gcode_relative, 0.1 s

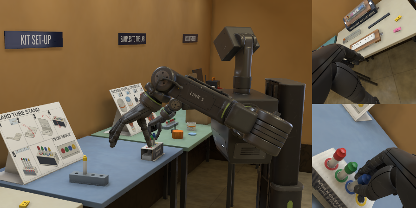R 309 -568 93, 4 2 -100, 98 -21 3, 6, tips 12 29 105, 21 47 106, 5 47 105, -8 36 47, -18 35 43. L 461 337 302, -1 1 -100, -99 15 1, 81, tips 12 10 103, 18 -89 104, 3 -90 105, -10 -90 102, -24 -88 86. Base. Camera 513 1496 605, -10 -98 -16, -99 10 2

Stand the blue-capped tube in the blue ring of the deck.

T1 G91 G1 X0.0 Y0.0 Z0.0 A0.0 B0.0 C0.0 S0.0
T1 M100 (index) -0.5 -1.5 -1.1
T1 M100 (middle) 0.2 0.9 0.2
